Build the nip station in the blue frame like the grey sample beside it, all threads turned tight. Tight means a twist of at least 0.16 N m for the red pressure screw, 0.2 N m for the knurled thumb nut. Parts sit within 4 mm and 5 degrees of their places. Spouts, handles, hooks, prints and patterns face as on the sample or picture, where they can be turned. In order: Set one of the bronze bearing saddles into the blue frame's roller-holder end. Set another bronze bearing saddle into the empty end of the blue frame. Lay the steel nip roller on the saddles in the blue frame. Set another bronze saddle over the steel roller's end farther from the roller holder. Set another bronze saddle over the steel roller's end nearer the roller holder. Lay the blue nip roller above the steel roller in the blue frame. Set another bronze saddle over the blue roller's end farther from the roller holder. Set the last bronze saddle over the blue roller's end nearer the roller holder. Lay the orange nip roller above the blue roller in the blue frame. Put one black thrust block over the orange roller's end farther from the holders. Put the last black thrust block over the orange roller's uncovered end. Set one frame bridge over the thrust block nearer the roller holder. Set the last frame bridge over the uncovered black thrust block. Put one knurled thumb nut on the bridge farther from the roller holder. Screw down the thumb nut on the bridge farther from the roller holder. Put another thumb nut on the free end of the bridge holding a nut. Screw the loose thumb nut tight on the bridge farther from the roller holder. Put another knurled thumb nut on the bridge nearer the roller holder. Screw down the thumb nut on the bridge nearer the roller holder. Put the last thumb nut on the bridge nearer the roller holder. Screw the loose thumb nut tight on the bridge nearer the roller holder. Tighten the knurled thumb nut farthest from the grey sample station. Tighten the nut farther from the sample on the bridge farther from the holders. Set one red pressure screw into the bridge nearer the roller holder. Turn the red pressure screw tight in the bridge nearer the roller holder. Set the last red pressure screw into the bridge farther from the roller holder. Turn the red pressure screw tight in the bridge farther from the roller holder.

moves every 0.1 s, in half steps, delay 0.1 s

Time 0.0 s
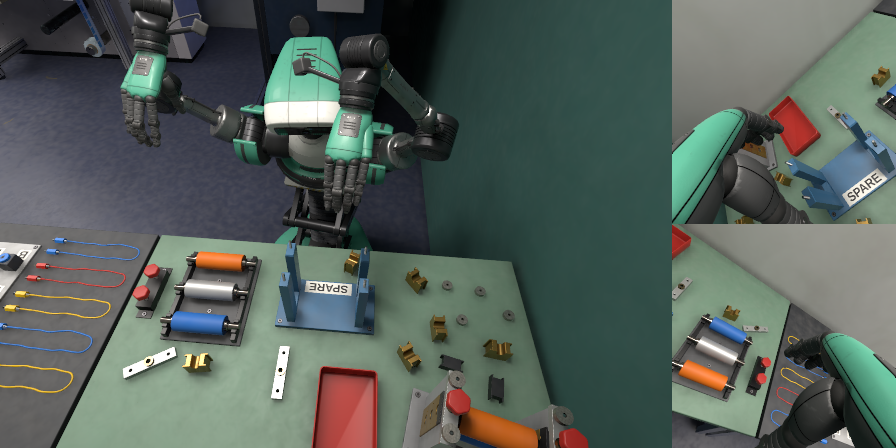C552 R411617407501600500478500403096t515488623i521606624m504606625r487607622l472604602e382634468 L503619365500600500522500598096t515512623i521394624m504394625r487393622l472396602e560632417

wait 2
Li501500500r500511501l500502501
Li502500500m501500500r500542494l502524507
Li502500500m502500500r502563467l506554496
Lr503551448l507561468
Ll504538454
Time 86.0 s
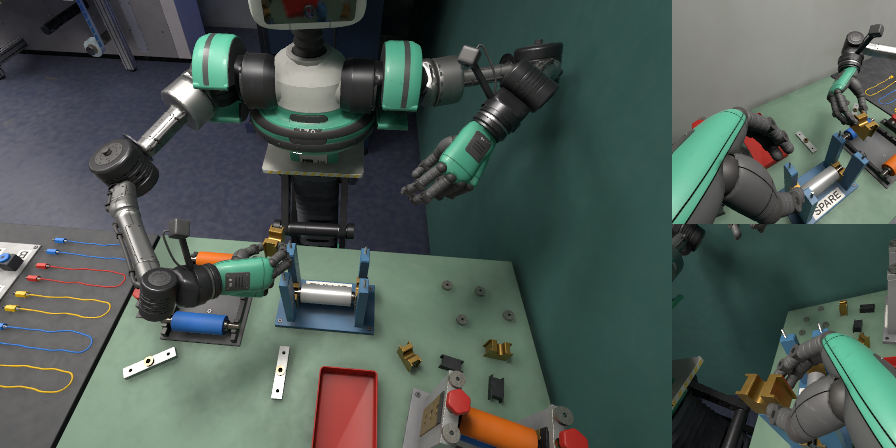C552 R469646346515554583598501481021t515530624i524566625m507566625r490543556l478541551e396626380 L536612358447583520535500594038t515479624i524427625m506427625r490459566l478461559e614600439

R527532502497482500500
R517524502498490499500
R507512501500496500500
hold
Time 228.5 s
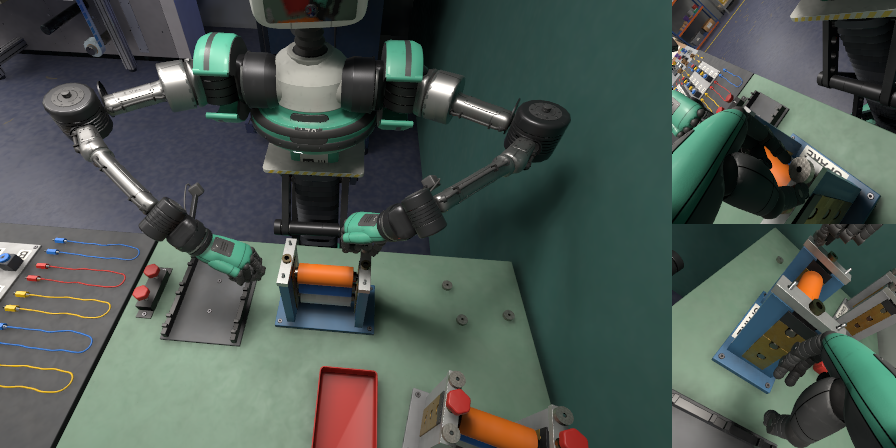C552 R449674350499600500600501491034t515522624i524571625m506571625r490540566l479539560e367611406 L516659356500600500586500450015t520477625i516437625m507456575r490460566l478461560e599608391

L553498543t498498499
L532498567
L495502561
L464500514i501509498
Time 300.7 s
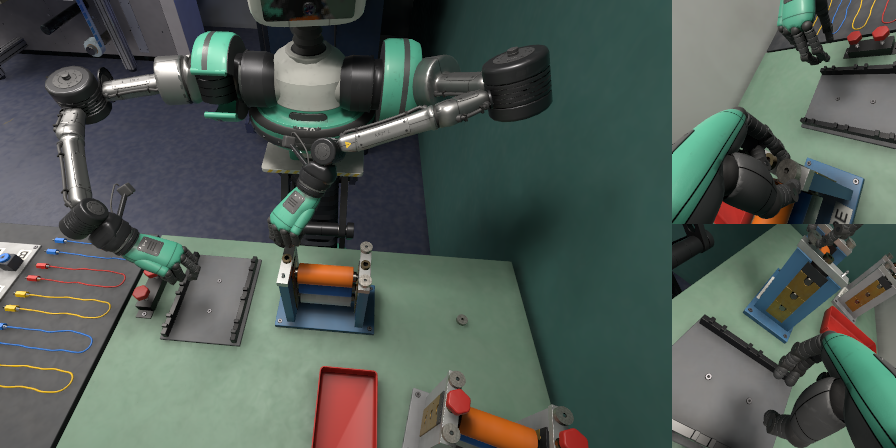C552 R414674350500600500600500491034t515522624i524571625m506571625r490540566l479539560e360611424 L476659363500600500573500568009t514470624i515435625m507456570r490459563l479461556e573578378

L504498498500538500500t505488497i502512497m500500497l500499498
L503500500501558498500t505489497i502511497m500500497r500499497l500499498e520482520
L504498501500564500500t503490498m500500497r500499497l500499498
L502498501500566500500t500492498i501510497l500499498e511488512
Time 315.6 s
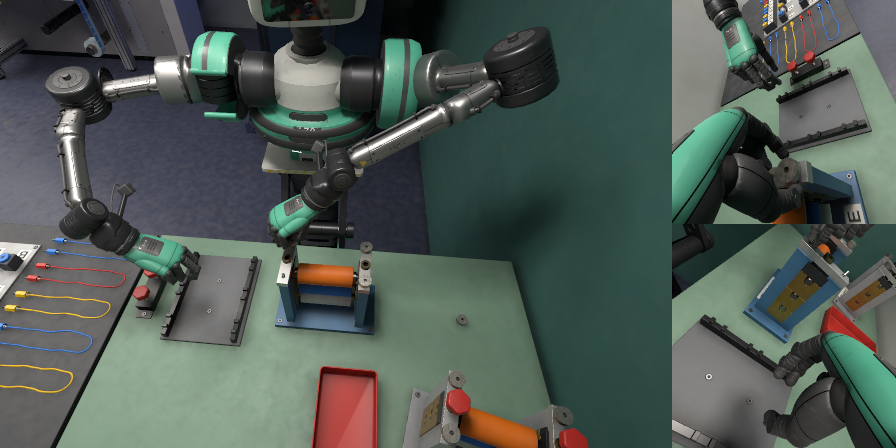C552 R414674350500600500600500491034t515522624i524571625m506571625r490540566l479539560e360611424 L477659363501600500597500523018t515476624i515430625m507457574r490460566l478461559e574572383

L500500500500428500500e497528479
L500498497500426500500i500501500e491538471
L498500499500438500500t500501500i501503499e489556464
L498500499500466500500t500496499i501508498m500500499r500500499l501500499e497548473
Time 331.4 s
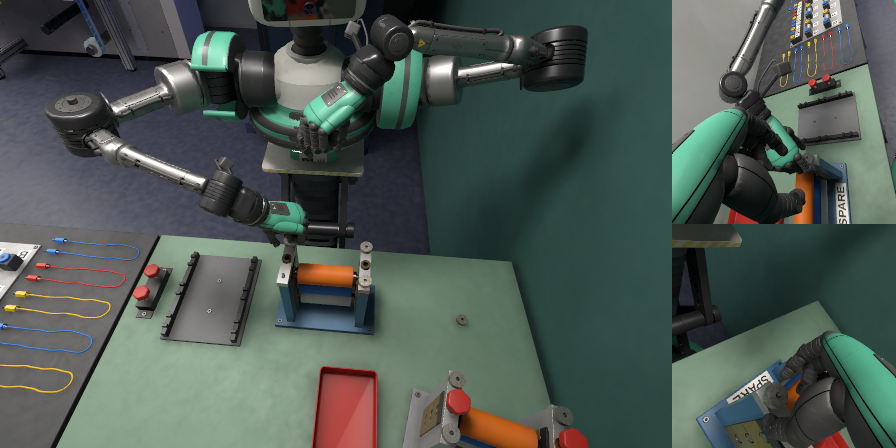C552 R476657361500600501593500536026t515518625i515575625m506543574r490540566l479539560e382605388 L495611379500600500593500536025t515481624i515425626m506457574r491460566l478461559e600579404

hold
hold
R501500498t500501500
R505500485t500505500i499495500
R509502474t500508500i499492500
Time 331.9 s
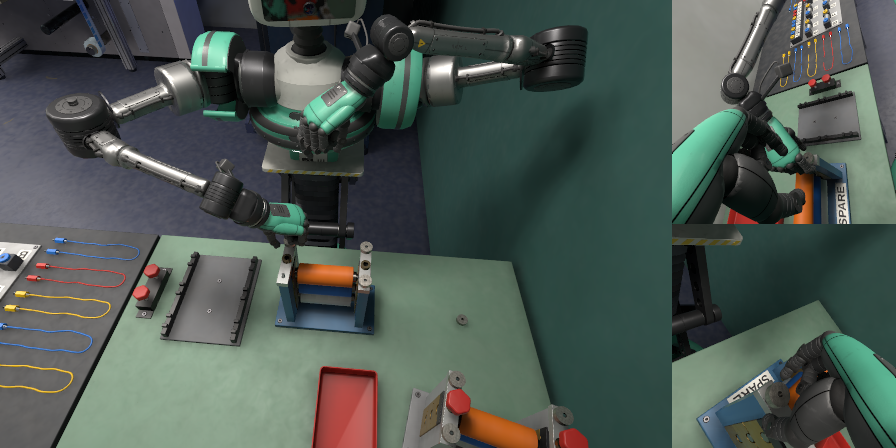C552 R476658361500600501593500536026t515519625i515575625m506543574r490540566l479539560e382605388 L495611379500600500593500536025t515481624i515425626m506457574r491460566l478461559e600579404

R510502477t500505500i500490500
R506500487t500505500i500494500
R502498494t500504500i500496500
Rt500505499i500495499m500500499
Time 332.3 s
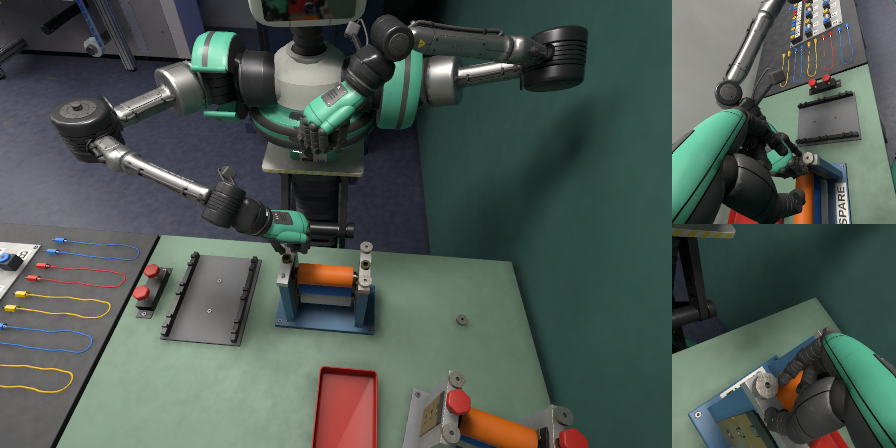C552 R477659357500600501593500536015t515525625i515566626m506543574r490540566l479539560e385606386 L495612379500600500593500536025t515481624i515425626m506457574r491460566l478461559e600579404

Rt500510497i501489497m500500497r500500497l500501498
Rt501514496i502485496l501500497
R502500501t500499501i500503501m500500501r500500501l500500501
R513500506r500500502l500500502e507490495
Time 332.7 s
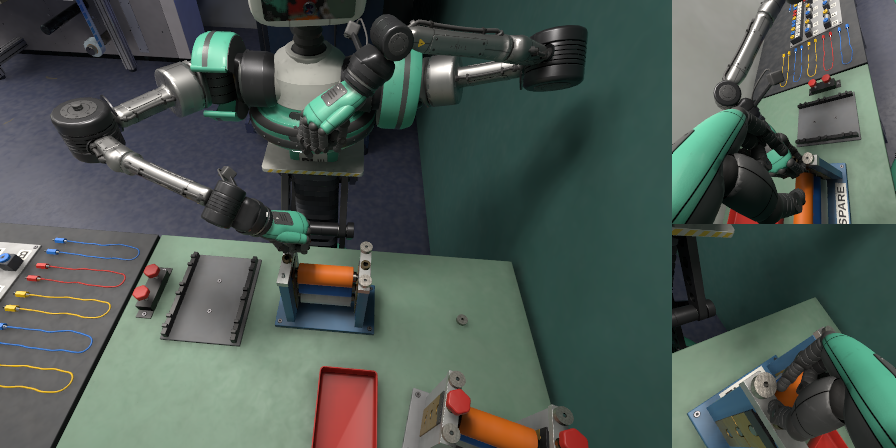C552 R477658357500600501593500536000t515536622i516556623m506543572r490540564l479539558e385606386 L495611380500600500593500536025t515481624i515425626m506457574r491460566l478461559e600579404

R521500515
R502498544
R477498567t500499500
R455500549500500500500t507502500
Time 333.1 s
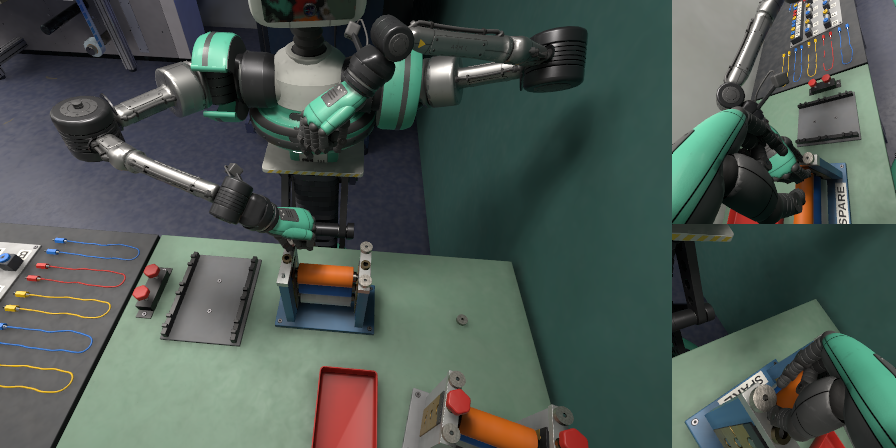C552 R479658360500600500593500536011t509527625i516564625m506543574r490540566l479539560e385605386 L495612379500600500593500536025t515481624i515425626m506457574r491460566l478461559e600580404

R451500511t514509500
R480498459t506506499e503500497
R519500432t501502500e540498463
R546500447t499500500e545496460
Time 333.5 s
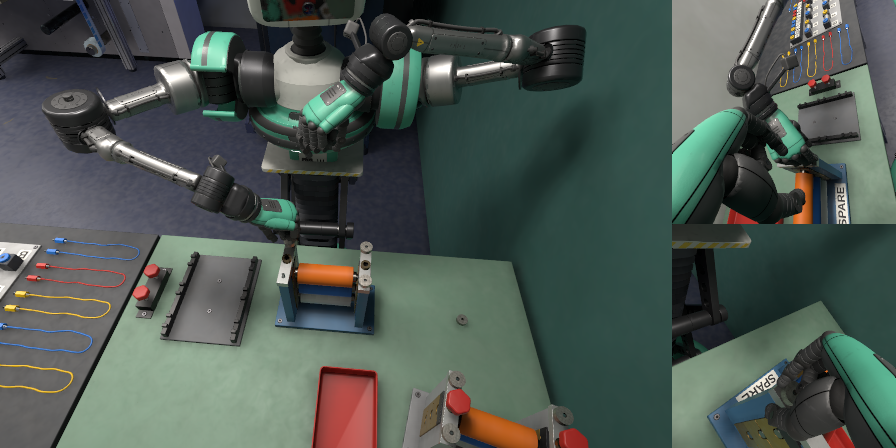C552 R472658364500600500593500537010t517529625i517565626m506543574r490540566l479539560e379606391 L494611380500600500593500536025t515481624i515425626m506457574r491460566l478461559e600580404

R548504484t498499500i499490498e529496475
R519502540i499495499e496492505
R480498570t499500500i499499500
R454496553
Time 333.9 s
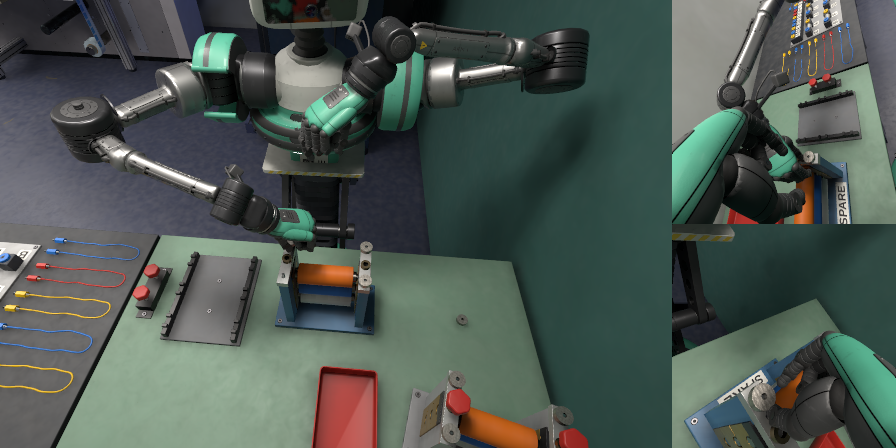C552 R480659360500600500593500536011t511528624i516564625m506543574r490540566l479539560e385604386 L496612378500600500593500536025t515481624i515425626m506457574r491460566l478461559e600580404

R450498515t511508500
R481498460t505506499
R520502428t501502500
R547502446t499500500e545494460
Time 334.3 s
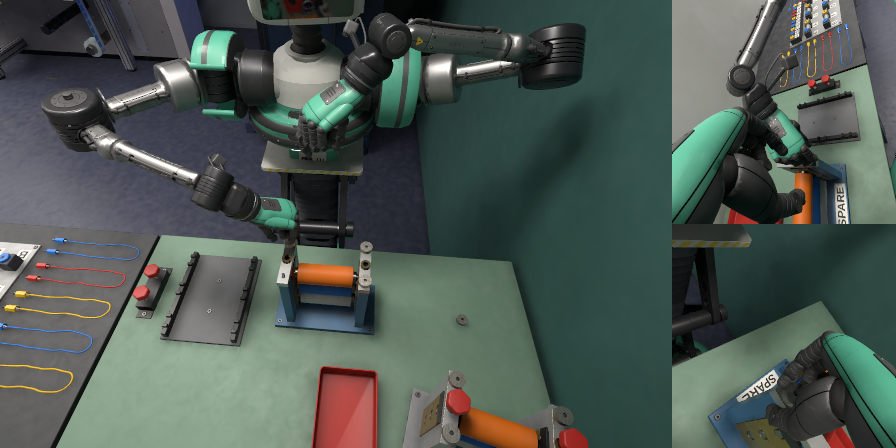C552 R472658364500600500593500536010t516529625i516565626m506543574r490540566l479539560e379606391 L494611381500600499593500536025t515481624i515425626m506457574r491460566l478461559e600579404

R547504485t499499500i499491498
R517502541
R480498572
R453496552
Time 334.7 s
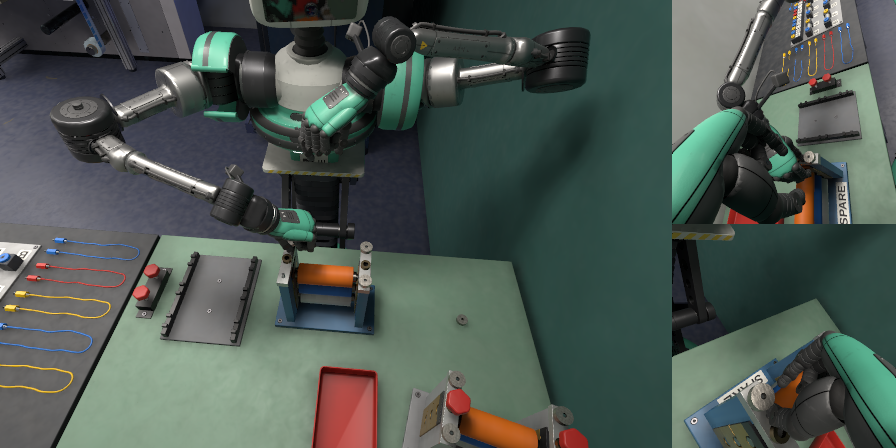C552 R480659358500600501593500536009t515529624i515564625m506543574r490540566l479539560e385605386 L496612378500600500593500536025t515481624i515425626m506457574r491460566l478461559e600579404

R450498515t513508500
R481500460e503500497
R520502428t501502500e540494463
R547500446t499500500i499500500
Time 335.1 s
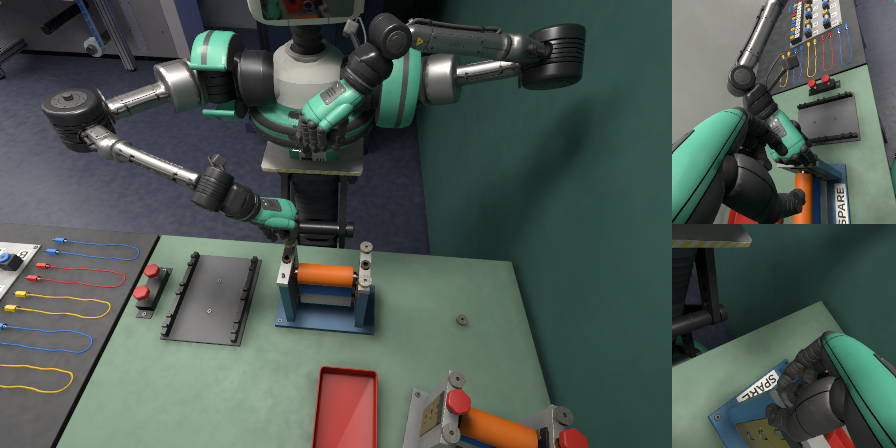C552 R472659364500600500593500536010t516529624i516565625m506543574r490540566l479539560e379605391 L494611381500600500593500536025t515481624i515425626m506457574r491460566l478461559e600579404

R548502484i499491499
R517502541
R478498571i500499500
R453498552
